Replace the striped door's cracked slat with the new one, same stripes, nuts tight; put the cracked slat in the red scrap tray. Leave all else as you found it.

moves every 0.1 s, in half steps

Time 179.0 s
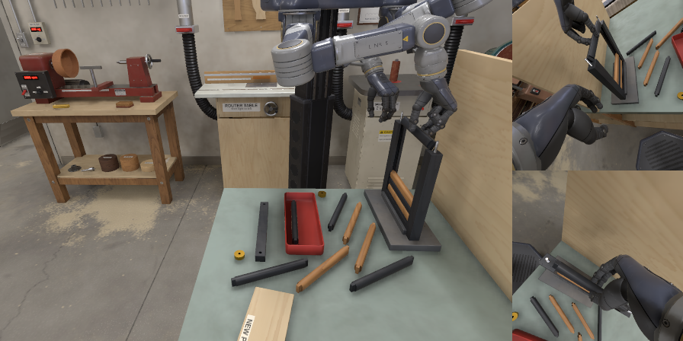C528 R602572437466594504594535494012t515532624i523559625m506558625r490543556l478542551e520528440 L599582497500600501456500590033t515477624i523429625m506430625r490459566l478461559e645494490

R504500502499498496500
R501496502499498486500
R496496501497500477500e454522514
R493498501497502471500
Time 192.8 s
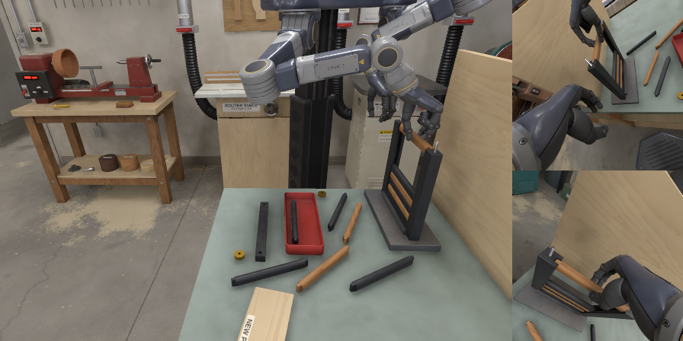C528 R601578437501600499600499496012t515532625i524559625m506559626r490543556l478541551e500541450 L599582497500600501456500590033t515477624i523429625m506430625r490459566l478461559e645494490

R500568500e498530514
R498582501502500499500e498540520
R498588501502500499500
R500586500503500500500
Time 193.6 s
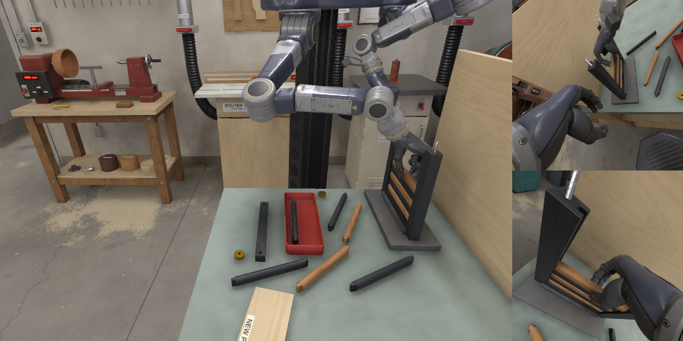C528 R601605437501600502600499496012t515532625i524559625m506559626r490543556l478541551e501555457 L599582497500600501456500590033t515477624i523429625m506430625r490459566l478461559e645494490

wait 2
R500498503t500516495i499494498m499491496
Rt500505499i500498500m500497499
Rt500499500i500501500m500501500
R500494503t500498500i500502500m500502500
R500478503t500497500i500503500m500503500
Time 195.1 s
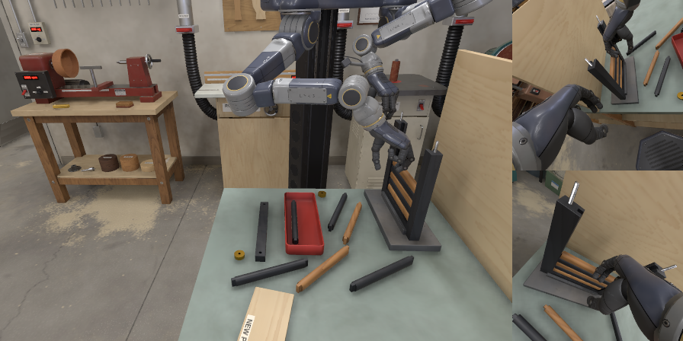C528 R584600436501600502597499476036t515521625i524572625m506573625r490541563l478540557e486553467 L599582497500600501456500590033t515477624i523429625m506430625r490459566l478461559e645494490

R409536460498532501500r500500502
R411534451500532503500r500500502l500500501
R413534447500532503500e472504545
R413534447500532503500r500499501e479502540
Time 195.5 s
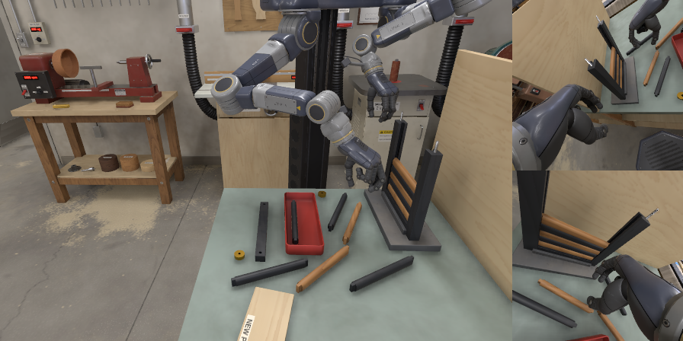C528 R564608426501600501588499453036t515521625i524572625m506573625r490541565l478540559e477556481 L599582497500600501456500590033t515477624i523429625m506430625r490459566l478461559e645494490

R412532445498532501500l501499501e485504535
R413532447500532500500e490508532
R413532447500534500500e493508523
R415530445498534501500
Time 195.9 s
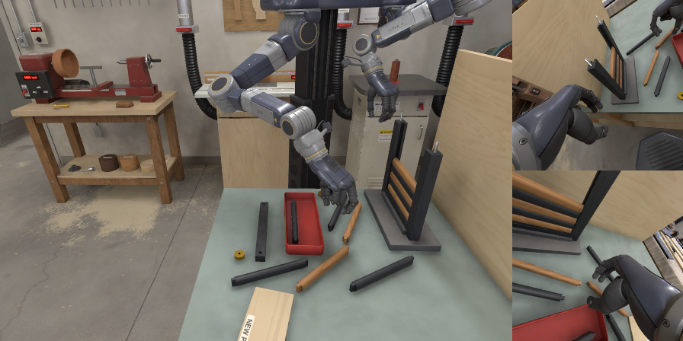C528 R545615413502600501574500432036t515521625i524572625m506573625r490540566l479539560e474558488 L599582497500600501456500590033t515477624i523429625m506430625r490459566l478461559e645494490

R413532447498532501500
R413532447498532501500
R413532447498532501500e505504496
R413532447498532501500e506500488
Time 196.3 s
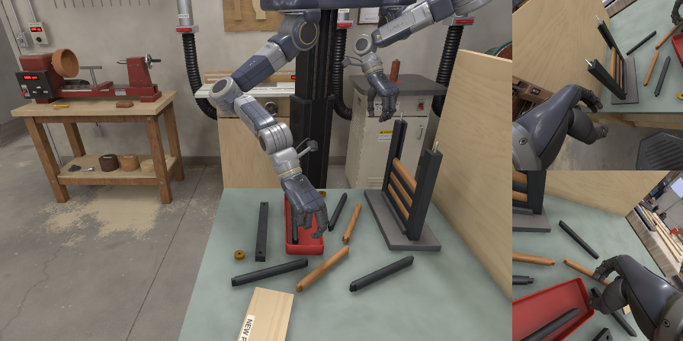C528 R526623401501600501555500416036t515521625i524572625m506573625r490540566l479539560e475559490 L599582497500600501456500590033t515477624i523429625m506430625r490459566l478461559e645494490

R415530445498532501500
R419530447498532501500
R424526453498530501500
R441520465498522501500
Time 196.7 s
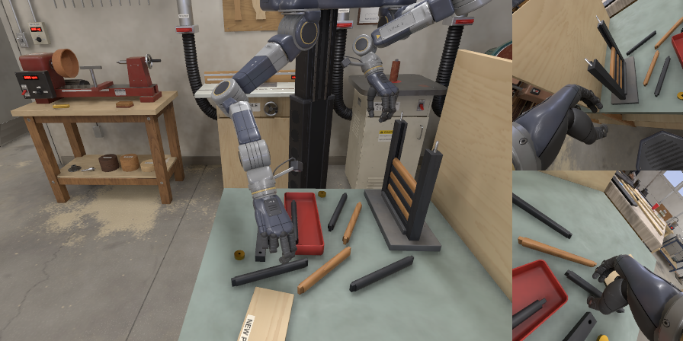C528 R508630389501600500534500406036t515521625i524572625m506573625r490540566l479539560e477560486 L599582497500600501456500590033t515477624i523429625m506430625r490459566l478461559e645494490

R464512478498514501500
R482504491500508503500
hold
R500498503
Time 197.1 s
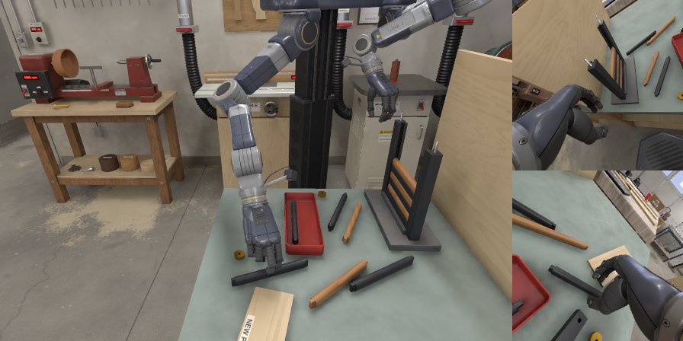C528 R502632386500600500527500404036t515521625i524572625m506573625r490540566l479539560e479560484 L599582497500600501456500590033t515477624i523429625m506430625r490459566l478461559e645494490

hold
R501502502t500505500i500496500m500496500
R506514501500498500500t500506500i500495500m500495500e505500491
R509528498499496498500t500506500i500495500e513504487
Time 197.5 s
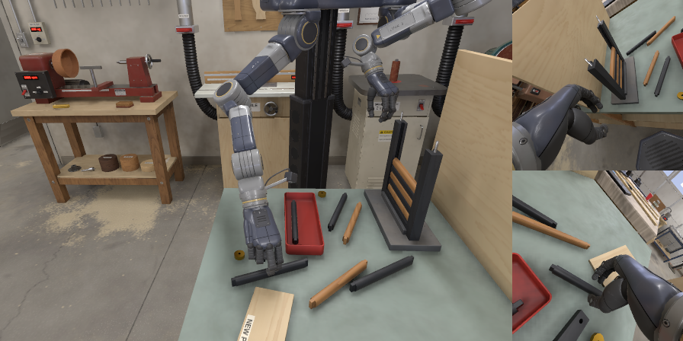C528 R503634385500600500528500404028t515526625i524568625m506569625r490540566l479539560e479561483 L599582497500600501456500590033t515477624i523429625m506430625r490459566l478461559e645494490

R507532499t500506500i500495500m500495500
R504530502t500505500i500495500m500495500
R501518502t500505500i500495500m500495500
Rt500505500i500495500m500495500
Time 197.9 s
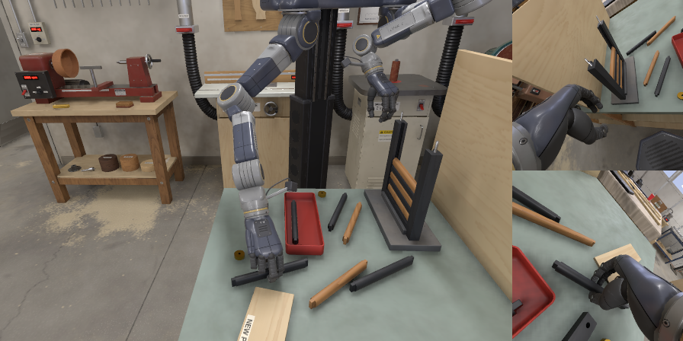C528 R503640385501600500529500404016t515531625i524562626m506563625r490540566l479539560e482563482 L599582497500600501456500590033t515477624i523429625m506430625r490459566l478461559e645494490

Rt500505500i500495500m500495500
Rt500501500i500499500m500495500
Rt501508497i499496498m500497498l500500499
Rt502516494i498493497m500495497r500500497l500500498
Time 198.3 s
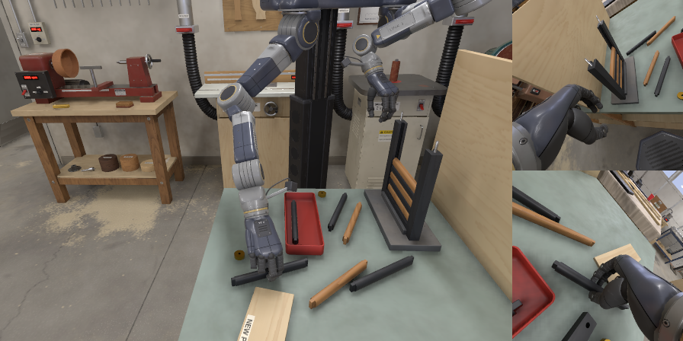C528 R503640385501600500529500404013t515532625i524560625m506561625r490540566l479539559e482563482 L599582497500600501456500590033t515477624i523429625m506430625r490459566l478461559e645494490

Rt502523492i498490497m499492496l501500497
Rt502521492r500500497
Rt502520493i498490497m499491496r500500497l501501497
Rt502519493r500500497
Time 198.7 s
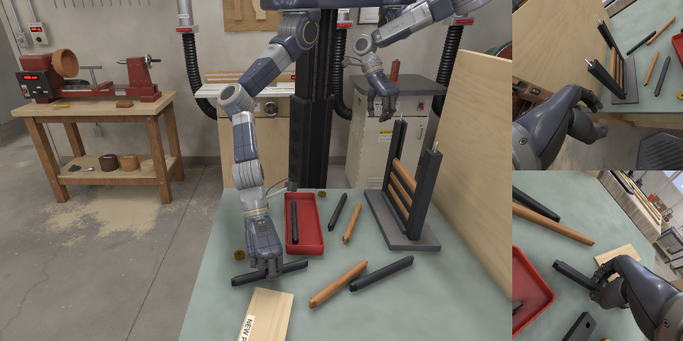C528 R503640385501600500528500404012t515534624i523561626m506561625r490540562l479539556e482563482 L599582497500600501456500590033t515477624i523429625m506430625r490459566l478461559e645494490

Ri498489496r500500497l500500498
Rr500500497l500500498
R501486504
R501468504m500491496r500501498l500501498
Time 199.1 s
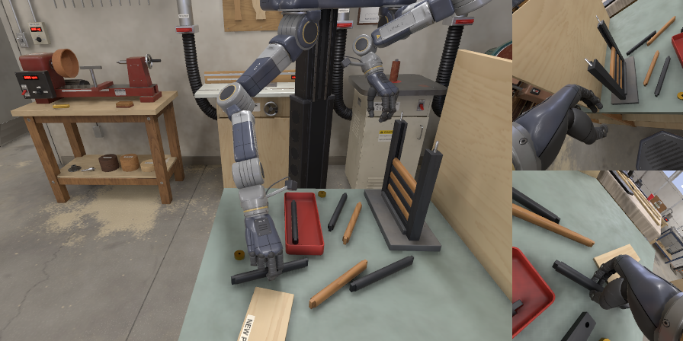C528 R503638385501600500528500404012t515534624i523561626m506561625r491540558l479540553e482562482 L599582497500600501456500590033t515477624i523429625m506430625r490459566l478461559e645494490

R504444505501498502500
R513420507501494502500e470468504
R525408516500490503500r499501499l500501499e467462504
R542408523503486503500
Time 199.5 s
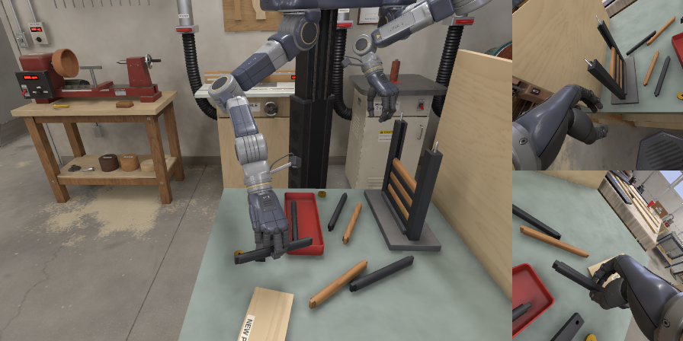C528 R507621387499600500534500406012t515534624i523561626m506561625r490541557l479541552e476556484 L599582497500600501456500590033t515477624i523429625m506430625r490459566l478461559e645494490

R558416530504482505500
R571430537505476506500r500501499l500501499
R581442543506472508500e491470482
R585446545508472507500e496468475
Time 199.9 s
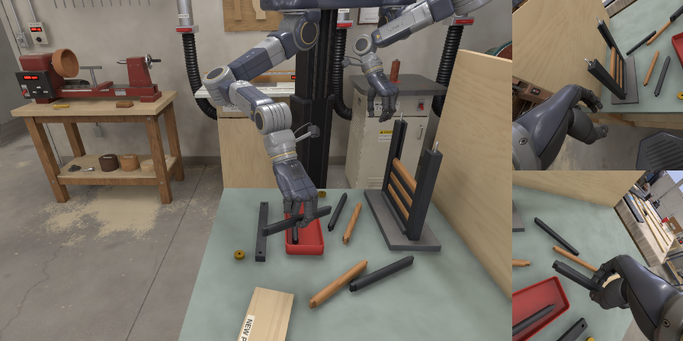C528 R520608394494600503548505412012t515534624i523561626m506561625r490542556l478542551e472550483 L599582497500600501456500590033t515477624i523429625m506430625r490459566l478461559e645494490

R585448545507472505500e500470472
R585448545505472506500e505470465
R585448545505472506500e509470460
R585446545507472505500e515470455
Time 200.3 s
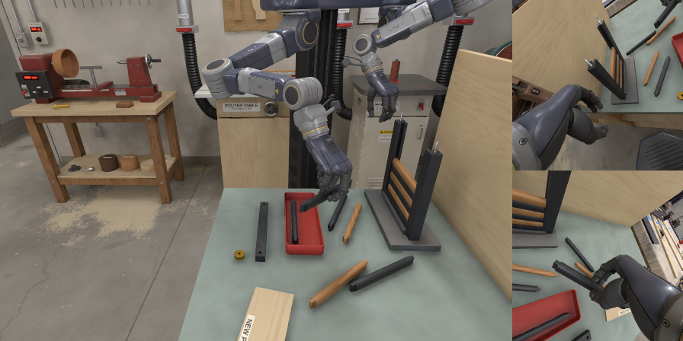C528 R541596405488599505567512427012t515534624i523561626m506561625r490542556l478542551e473543476 L599582497500600501456500590033t515477624i523429625m506430625r490459566l478461559e645494490

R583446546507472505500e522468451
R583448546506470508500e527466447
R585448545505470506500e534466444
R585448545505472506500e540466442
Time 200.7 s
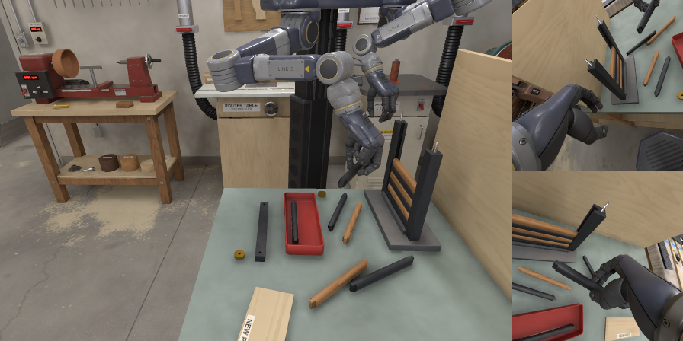C528 R556586413482598506579518441012t515534624i523561626m506561625r490542556l478542551e478536465 L599582497500600501456500590033t515477624i523429625m506430625r490459566l478461559e645494490

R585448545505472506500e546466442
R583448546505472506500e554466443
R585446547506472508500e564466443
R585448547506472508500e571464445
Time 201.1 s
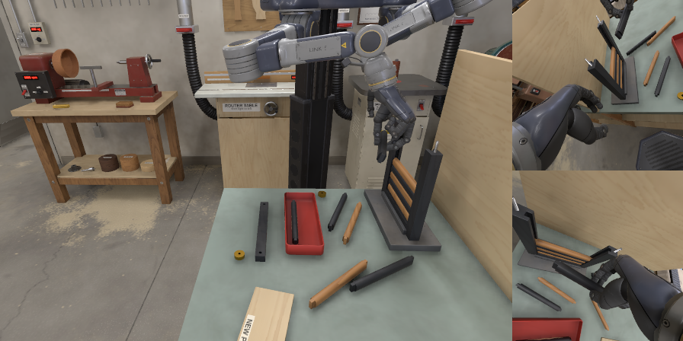C528 R577573424474596505589526463012t515534624i523561626m506561625r490542556l478542551e490528452 L599582497500600501456500590033t515477624i523429625m506430625r490459566l478461559e645494490

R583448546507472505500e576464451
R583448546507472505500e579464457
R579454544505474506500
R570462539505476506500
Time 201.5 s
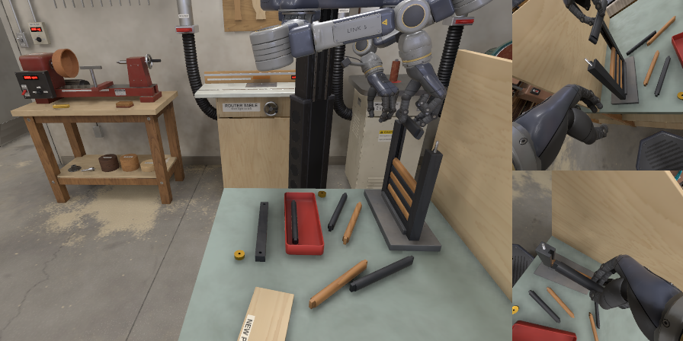C528 R594563433469595503593531483012t515534624i523561626m506561625r490542556l478542551e508520443 L599582497500600501456500590033t515477624i523429625m506430625r490459566l478461559e645494490

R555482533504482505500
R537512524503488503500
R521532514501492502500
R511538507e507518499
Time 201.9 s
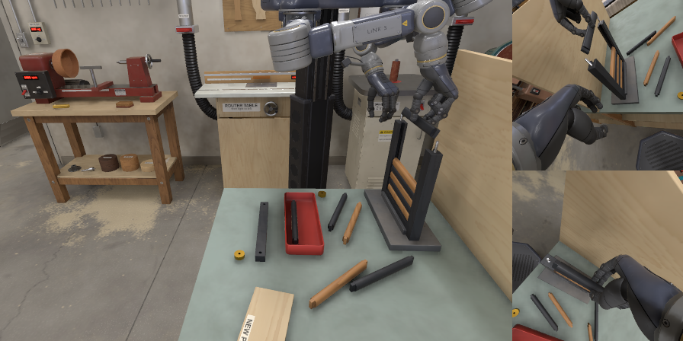C528 R601566437466594503594534492012t515534624i523561626m506561625r490542556l478542551e518520440 L599582497500600501456500590033t515477624i523429625m506430625r490459566l478461559e645494490

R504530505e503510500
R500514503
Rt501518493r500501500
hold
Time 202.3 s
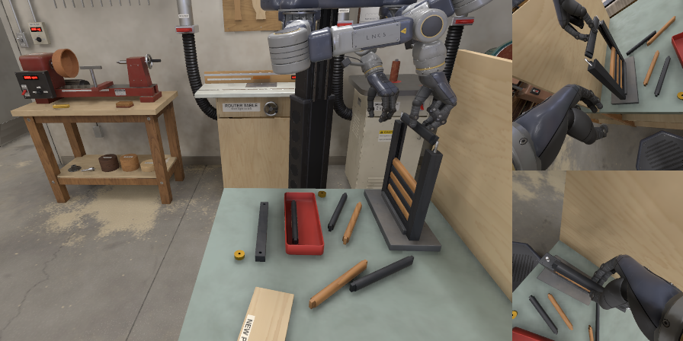C528 R601569437466594502594534492012t514534624i523560625m506561625r490542556l478542551e517522440 L599582497500600501456500590033t515477624i523429625m506430625r490459566l478461559e645494490

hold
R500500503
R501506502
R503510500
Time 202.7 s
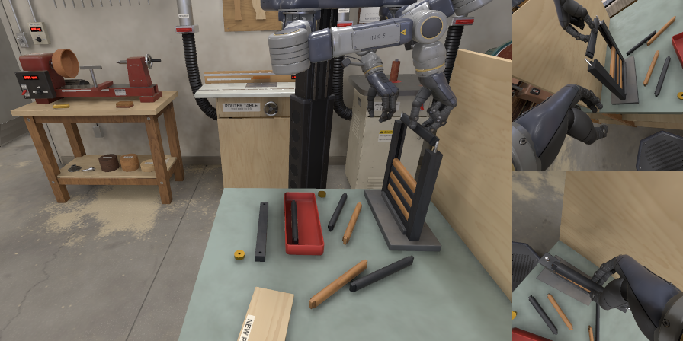C528 R601570437467594502594534492012t514534624i523560625m506561625r490543556l478542551e517522440 L599582497500600501456500590033t515477624i523429625m506430625r490459566l478461559e645494490

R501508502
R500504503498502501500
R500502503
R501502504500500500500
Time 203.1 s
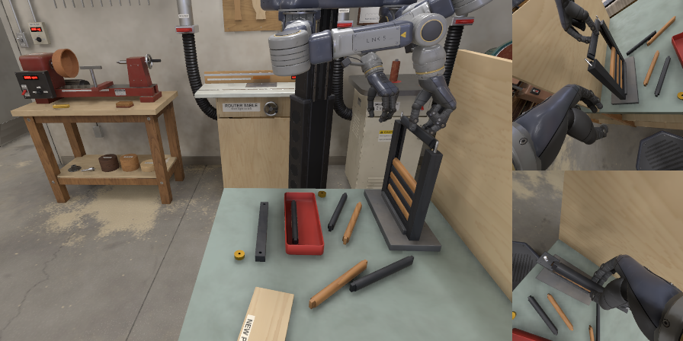C528 R601571436466594502594534491012t514534624i523560625m506561625r490543556l478542551e518523440 L599582497500600501456500590033t515477624i523429625m506430625r490459566l478461559e645494490

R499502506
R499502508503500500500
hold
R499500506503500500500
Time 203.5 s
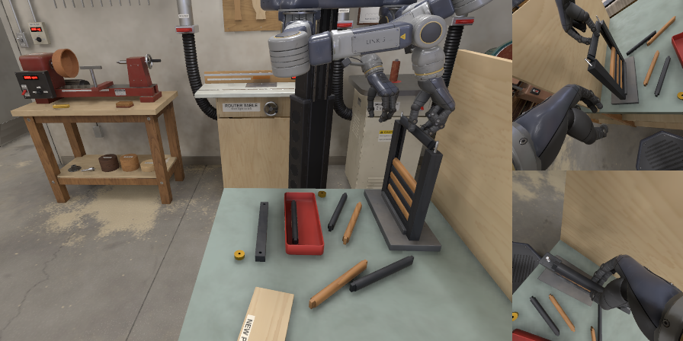C528 R601572437466594504594534492012t514534624i523560625m506561625r490543556l478542551e518523440 L599582497500600501456500590033t515477624i523429625m506430625r490459566l478461559e645494490

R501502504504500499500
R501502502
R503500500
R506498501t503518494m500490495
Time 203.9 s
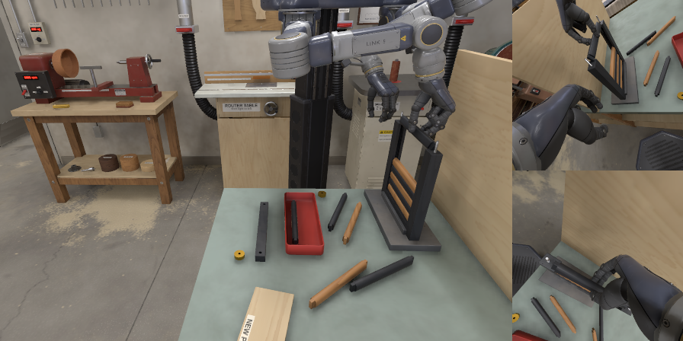C528 R602572437466594506594534492012t514534624i523560625m506561625r490543556l478542551e518524440 L599582497500600501456500590033t515477624i523429625m506430625r490459566l478461559e645494490

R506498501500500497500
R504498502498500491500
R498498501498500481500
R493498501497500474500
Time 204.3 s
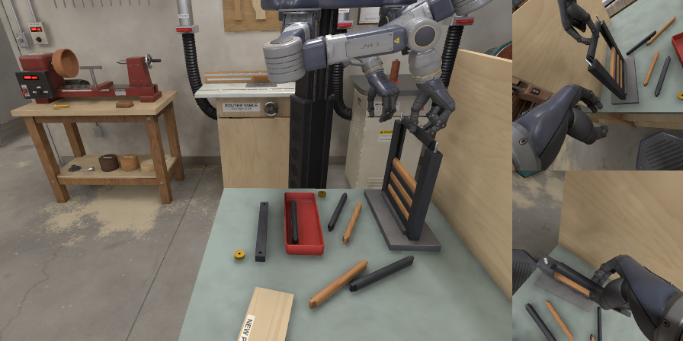C528 R602572437476597505597525492012t515533624i523560625m507560624r490543556l478542551e515527441 L599582497500600501456500590033t515477624i523429625m506430625r490459566l478461559e645494490

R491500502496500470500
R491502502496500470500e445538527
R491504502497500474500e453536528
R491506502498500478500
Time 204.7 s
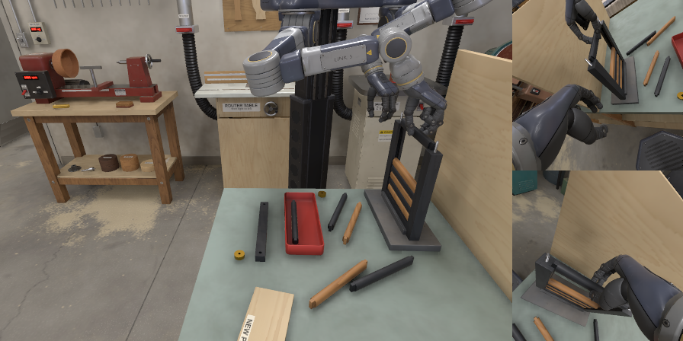C528 R601573437497600503600504492012t515533624i523560625m507560624r490543556l478542551e503535447 L599582497500600501456500590033t515477624i523429625m506430625r490459566l478461559e645494490

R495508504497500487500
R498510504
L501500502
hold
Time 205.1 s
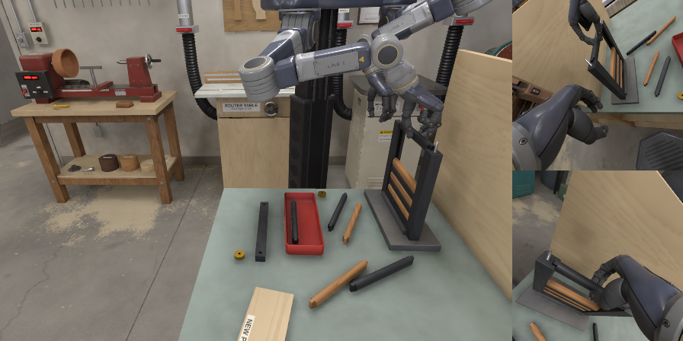C528 R601575437501600502600500492012t515533624i523560625m507560624r490543556l478542551e500539450 L599582497500600501456500590033t515477624i523429625m506430625r490459566l478461559e645494490

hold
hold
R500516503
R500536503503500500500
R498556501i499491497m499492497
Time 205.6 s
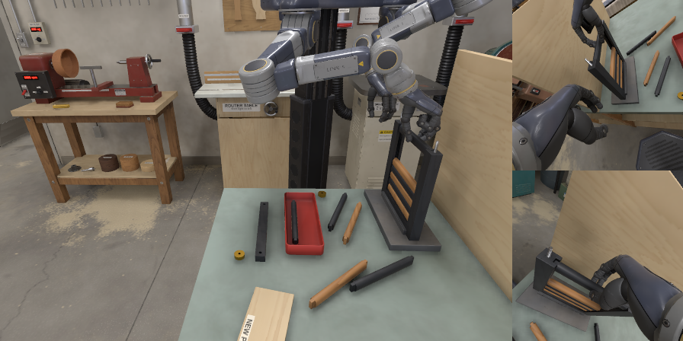C528 R601579437500600503600500492012t515533624i523560625m507560624r490543556l478542551e500541450 L599582497500600501456500590033t515477624i523429625m506430625r490459566l478461559e645494490

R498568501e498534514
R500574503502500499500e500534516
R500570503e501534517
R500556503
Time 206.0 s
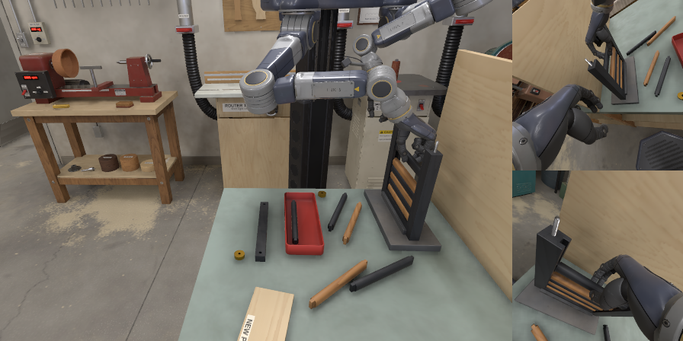C528 R601594437501600504600499492012t515534624i524560625m506561625r490543556l478542551e500549454 L599582497500600501456500590033t515477624i523429625m506430625r490459566l478461559e645494490

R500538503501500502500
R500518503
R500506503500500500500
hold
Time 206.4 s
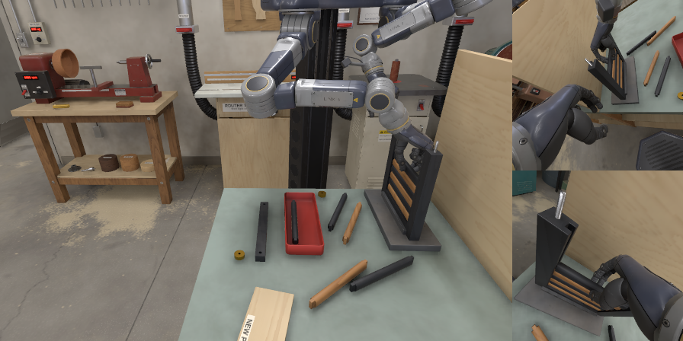C528 R601599437500600505600500492012t515534624i524560625m506561625r490543556l478542551e500552455 L599582497500600501456500590033t515477624i523429625m506430625r490459566l478461559e645494490

hold
R500498503t501510497i499495498m500496498
Rt500499500i500499500m500499500
Rt500498500i500501500m500501500
R500494503t500497500i500503500m500503500
R500478503t500497500i500504500m500504500
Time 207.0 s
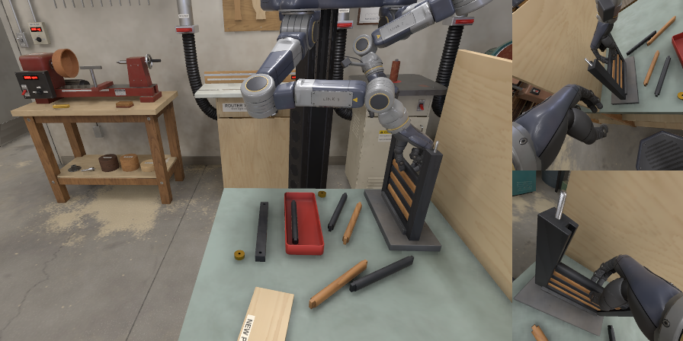C528 R601599437501600505600500492016t515531624i524562626m506562625r490543556l478542551e500552455 L599582497500600501456500590033t515477624i523429625m506430625r490459566l478461559e645494490

R500460503t500493500i500508500m500508500r500499502l500499501
R494452502500502500500t500491500i500509500m500508500r500499504l501498505
R487454500500506500500l500499503e488476494
R470480498498512501500i500503500r500499506l501498505e473488509
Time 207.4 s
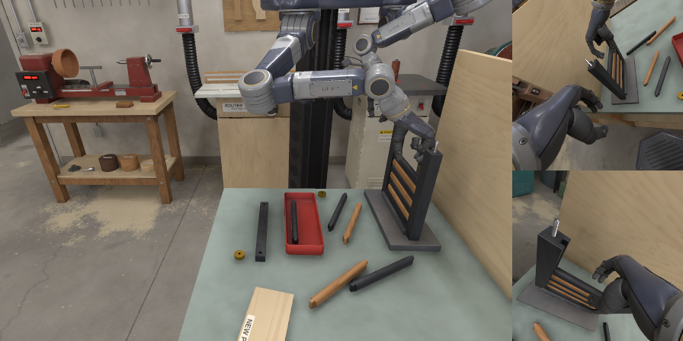C528 R599590437501600505599500490034t515523624i524572626m506571625r490542560l478540554e498547454 L599582497500600501456500590033t515477624i523429625m506430625r490459566l478461559e645494490

R456510497497516500500r500499505l500499504e461506529
R437538495497522500500r500499505e446524551
R420556493498528501500r500500502l500500502e440530569
R413566491498532501500r500500502e443534579
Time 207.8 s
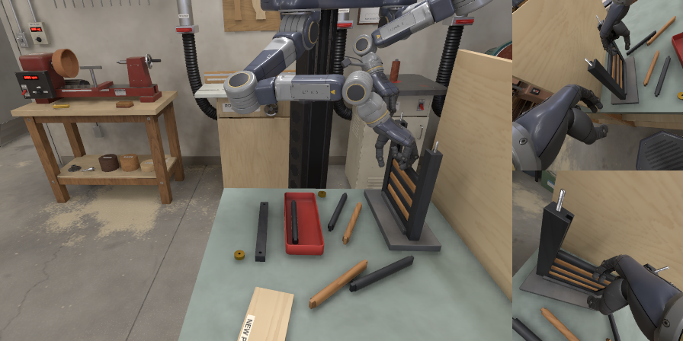C528 R586597435501600503596500473036t514521624i524572626m506572625r490540565l478539558e487551465 L599582497500600501456500590033t515477624i523429625m506430625r490459566l478461559e645494490

R416568491497530503500l501500501e451534583
R428578494497526503500e466534576
R444588494497520503500e482534566
R461594496498514501500e496532549
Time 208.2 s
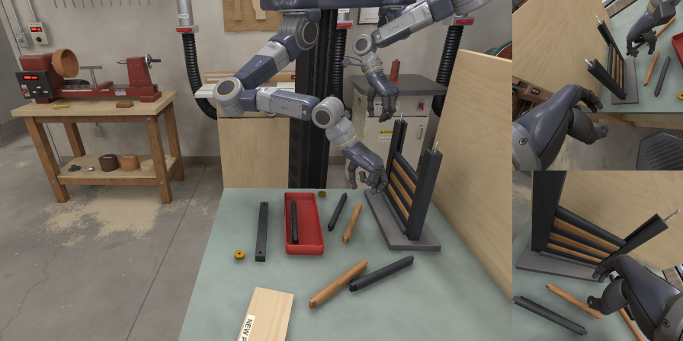C528 R570614432501600501589500455036t514521624i524572626m506572625r490541566l479539559e479559482 L599582497500600501456500590033t515477624i523429625m506430625r490459566l478461559e645494490

R476592499498510501500e505528532
R488572502e511522517
R497548503
R500524503
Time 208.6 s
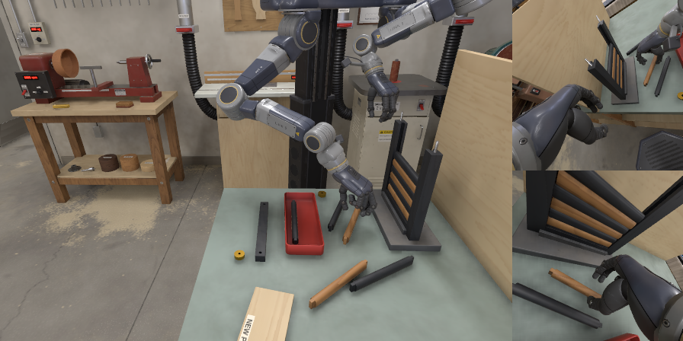C528 R566631432500600500587500451036t514521624i524572626m506572625r490541566l479539559e480564487 L599582497500600501456500590033t515477624i523429625m506430625r490459566l478461559e645494490

hold
hold
hold
hold
R501514502t501504500i500495500m500496500
